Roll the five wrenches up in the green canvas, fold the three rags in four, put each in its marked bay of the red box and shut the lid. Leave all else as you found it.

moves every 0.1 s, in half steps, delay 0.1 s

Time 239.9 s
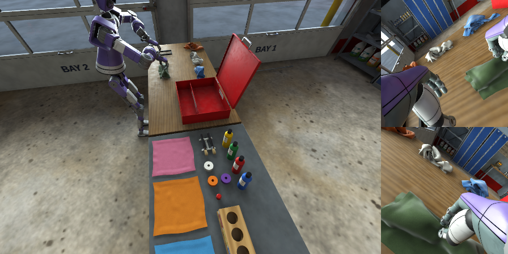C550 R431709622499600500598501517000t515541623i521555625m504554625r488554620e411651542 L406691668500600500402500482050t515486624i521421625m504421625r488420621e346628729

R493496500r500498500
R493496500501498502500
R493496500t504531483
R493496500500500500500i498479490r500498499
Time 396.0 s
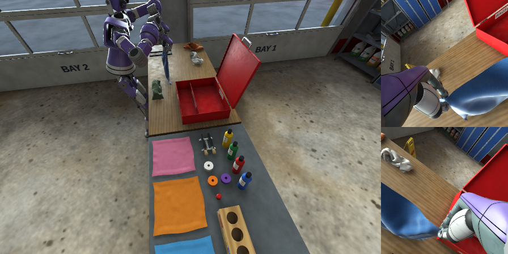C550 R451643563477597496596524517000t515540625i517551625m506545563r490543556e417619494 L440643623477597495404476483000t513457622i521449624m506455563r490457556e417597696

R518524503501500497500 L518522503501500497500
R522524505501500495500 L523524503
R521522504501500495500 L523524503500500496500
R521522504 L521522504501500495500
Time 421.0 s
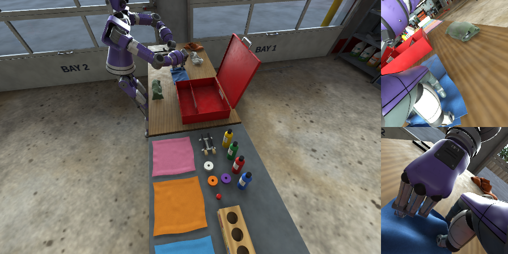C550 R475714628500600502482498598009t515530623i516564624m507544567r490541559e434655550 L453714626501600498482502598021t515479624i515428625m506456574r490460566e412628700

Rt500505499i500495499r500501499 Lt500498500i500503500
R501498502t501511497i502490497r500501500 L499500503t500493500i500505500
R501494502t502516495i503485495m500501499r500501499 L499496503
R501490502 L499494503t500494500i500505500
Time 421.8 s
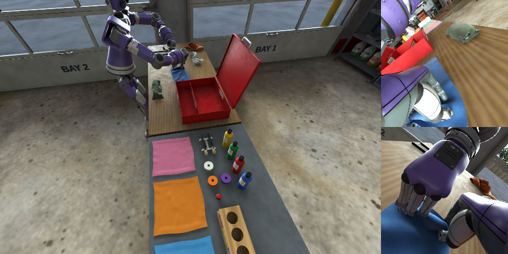C550 R475712628500600503482498598000t516539622i517555623m507545563r490543557e434655550 L453712627501600498482502598007t515469625i515437625m507456574r490460566e411627702

R502480503498500501500t501513495 L499480503501500502500t500494500i501505500
R502478503i502487495 L498480501t500494500i501506500
R503478505497500499500t502514495i502486495 L500478500503500501500t500494499i501505500
R502478503 L500478500t500494500i500506500
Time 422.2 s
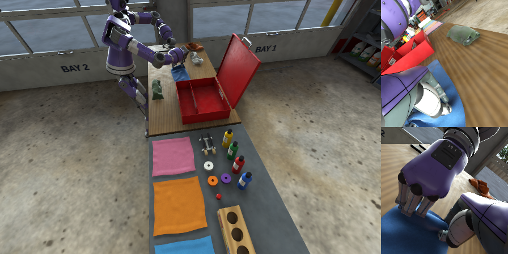C550 R476707629500600502483498598000t515539623i517554623m507545563r490543556e435653550 L453708627501600499482502598000t515462625i516443626m507456574r490460566e411625703

R500480504498500501500t502515494 L498480501501500502500t500498500i500504500
R502488503498500501500t501517494i502486494 L498486501501500502500t501491497i502509497m500500499r500500499
R501496502 L500496500t502482493i503517493m500500497r500500497
Lt502482493i503517493
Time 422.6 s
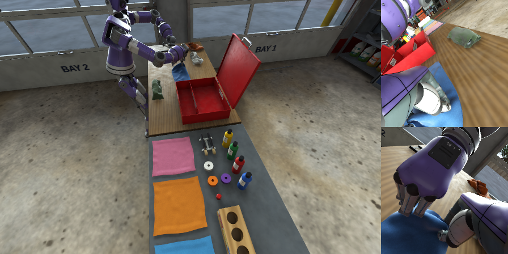C550 R476704630500600500482500598000t516538623i517554624m507545563r490543556e437651551 L453704628500600500482500598000t515458624i517448626m507456573r490460565e411622703

Ri502485494 Lt501492498i501507498m500500497r500500497
Lt501496499i501503499m500500497r500500497
R499504503 L499502503t501498499i501502499m500500498r500500499
R501508506t502518493 L501504506t500500499i500501499m500500502r500500502
R502512508 L503504510t500507500i499495500m500500505r500500504
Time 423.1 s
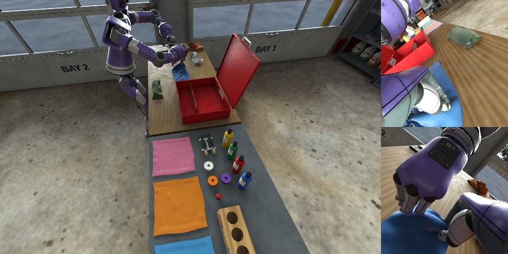C550 R476704630500600500482500598000t515538624i517554624m507545563r490543556e437651551 L453704628500600500482500598000t515458624i517447626m507456569r490460561e411622703

R501512506 L503504510497500499500t500507500i499494500r500500504
R503512505 L501506509t500507500i499494500
R504512507 L501506509
R502512508 L502504508t500505500i499495500
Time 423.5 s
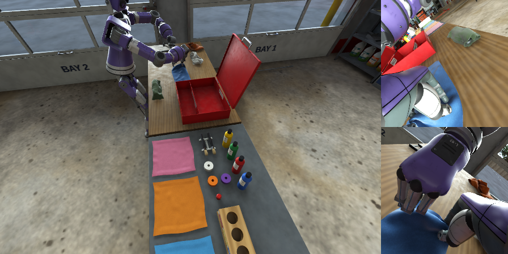C550 R476706631500600500482500598000t515538624i517554624m507545563r490543556e436652553 L453705629500600499482501598000t515464624i516442626m507456574r490460566e410623704

R501512506 L502504508t500503500
R503512505 L502504508498500501500t500506500i499494500
R501510506 L502504508t501503500i500496500
R501510506 L501504509t501505500i500494500
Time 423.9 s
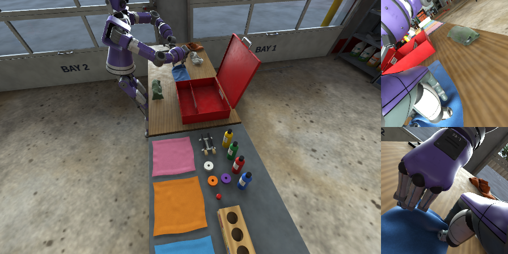C550 R477709633500600500482500598000t515538624i517554624m507545563r490543556e436652556 L454706631500600498482502598008t514470624i515436626m507456574r490460566e409624705

R501512506 L501504509499500498500t500509500i500490500
R501508506 L501504506t500511500i500490500
Le502498499
Lt500504500
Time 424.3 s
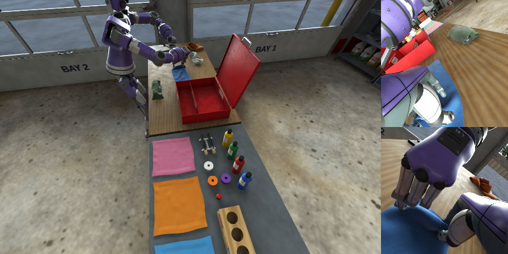C550 R477711634500600500482500598000t515538624i517554624m507545563r490543556e436653558 L454707633501600498482503598020t515477624i515428626m507456574r490460566e407626706

hold
hold
L501506502
L503514505
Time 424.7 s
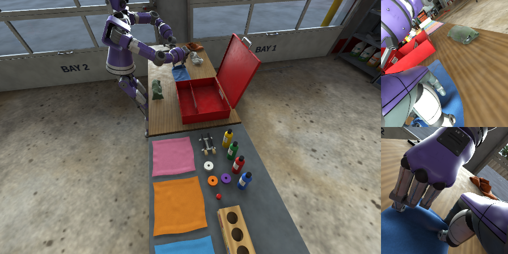C550 R477711634500600500482500598000t515538624i517554624m507545563r490543556e436653558 L454707633501600497482503598028t515483624i515423626m507456574r490460566e408625706

L503520505
L504520507
L504520507498500501500
L502520508
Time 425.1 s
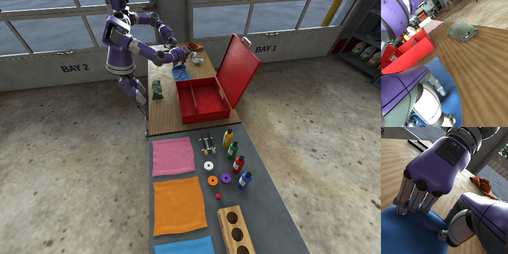C550 R477711634500600500482500598000t515538624i517554624m507545563r490543556e436653558 L455711634501600497482503598028t515483624i515423626m507456574r490460566e407628705

L500514504
hold
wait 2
L500502500
L500504500
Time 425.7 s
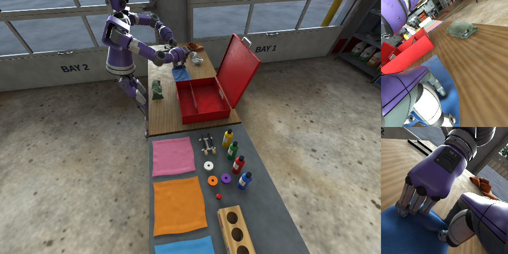C550 R477711634500600500482500598000t515538624i517554624m507545563r490543556e436653558 L455714635500600497482503598028t515483624i515423626m507456574r490460566e407630705

L500506500
L500508500
R500502500
Lt500498500i500502500
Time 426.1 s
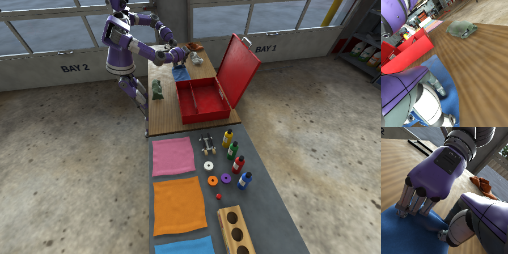C550 R477711634500600500482500598000t515538624i517554624m507545563r490543556e436653558 L455714635500600497482503598028t515483624i515423626m507456574r490460566e407631705

Lt500495500i500505499
Lt500488499i501511498m500500498r500500498
Lt501481497i502516497m500500497r500500497
L499504498m500500497r500500497
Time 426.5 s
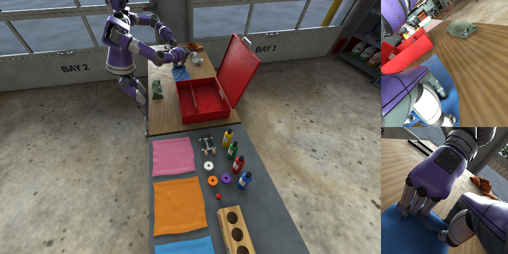C550 R477712634500600500482500598000t515538624i517554624m507545563r490543556e436653558 L455714635500600497482503598023t515481624i515429625m507456573r490460566e407630705

Lt501488498i501510498m500500497r500500497
L500504500t500497500i500503500m500500497r500500497
Lt499502501i499499501m500500497r500500497
L499504503t499504502i499497502m500500497r500500497
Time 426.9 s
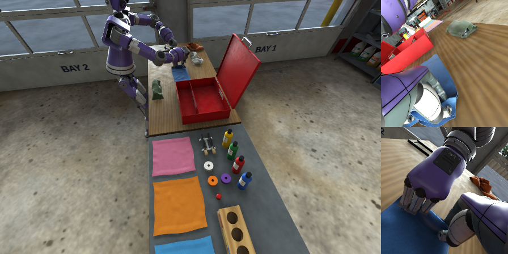C550 R477712634500600500482500598000t515538624i517554624m507545563r490543556e436653558 L455715635500600497482503598000t516464622i517442622m507456569r490460561e407631704

L499506503i499497502m500500497r500499498
Lm500500499
Lm500500501r500499501
Lm500500502r500500502
Lt499505501i499498500m500500502r500500503
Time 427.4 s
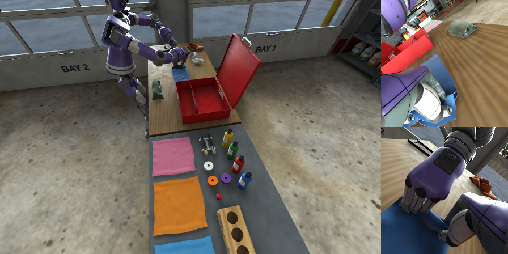C550 R477712634500600500482500598000t515538624i517554624m507545563r490543556e436653558 L455714635500600497482503598002t516465623i516439625m507456567r490459559e407631704

Lt499508502i499494501m500501503r500501504
Lt499511502i499491501m500502504r500501505
Lt499512502i499492501m500501504r500501504
Lt500512501i500493500
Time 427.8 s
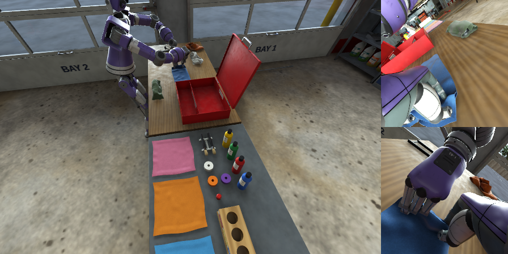C550 R477712634500600500482500598000t515538624i517554624m507545563r490543556e436653558 L455714635500600497482503598007t515468623i515433625m507458571r490460564e407631704

Lt500512501i500495500m499499502r500500501
Lt500512501
Lt500507502m500499502
Lt500501501i500502500
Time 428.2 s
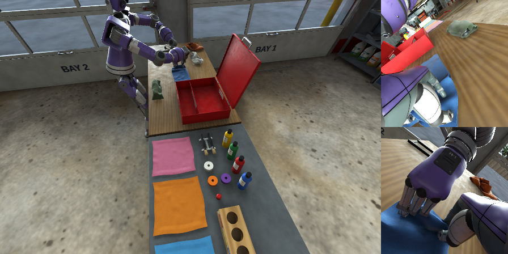C550 R477712634500600500482500598000t515538624i517554624m507545563r490543556e436653558 L455714635500600497482503598017t515475623i515428625m506457573r490460566e407631704

Lt501492499i501510498m500500499r500500498
L498506501t502485496i502517496m500500497r500500497
Lt502482495i502518495r500500497
Lt501486496m500500497r500500497
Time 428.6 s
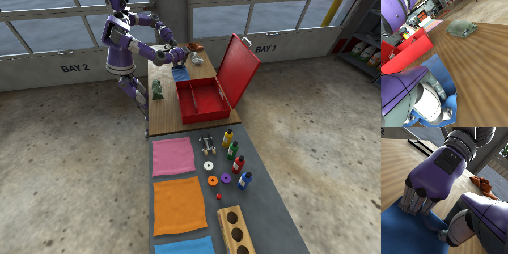C550 R477712634500600500482500598000t515538624i517554624m507545563r490543556e436653558 L455715635500600497482503598001t516465621i517441623m506457572r490460564e407631705

L500502500m500500497r500500497
Lt500496500i500504500m500500497r500500497
L498504501t500499501i500501501m500500497r500500497
L500506500t500502502i500499501m500500497r500499497
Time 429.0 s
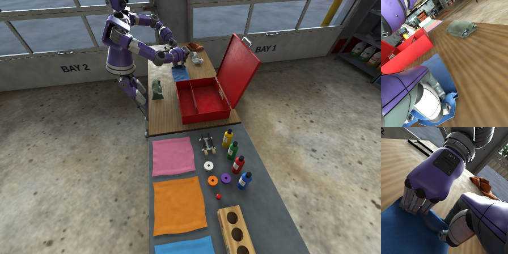C550 R477712634500600500482500598000t515538624i517554624m507545563r490543556e436653558 L455715635500600497482503598000t516460621i516443623m507456568r490460560e407631704

Lm500500497
Lt499504502i499498501m500499498r500499499
L498508501i499497501r500499500
Lt499505501i499497501m500500501r500499502
Lt499506502m500499504r500501505
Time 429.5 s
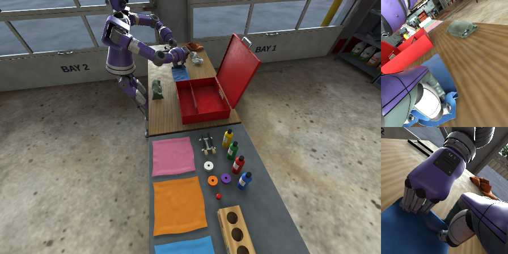C550 R477712634500600500482500598000t515538624i517554624m507545563r490543556e436653558 L455715635500600497482503598000t516460622i516442624m507456565r490459557e407631704

L499506503t499508502i499496501m500500505r500502507
Lt499506503i499495502m499501508r500501506
Lt499505502i499497501
Lt500496499i501505498m500500502r500499500
